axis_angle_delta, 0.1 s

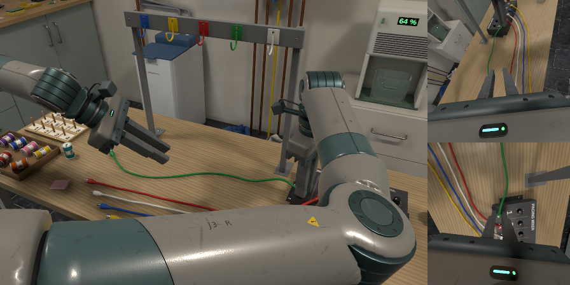R 682 -444 864, 1 0 -100, 95 -30 1, 17. L 570 -133 951, 43 -56 -71, -88 -43 -20, 24. Camera 75 -521 1411, 73 37 -58, 44 -90 -3

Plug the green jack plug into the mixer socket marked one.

right position: 0.0 0.0 -1.4; rotation: 0.26 0.52 0.81 0.1; gripper: 0.0
left position: 0.1 0.0 0.0; rotation: -0.97 0.09 -0.24 0.1
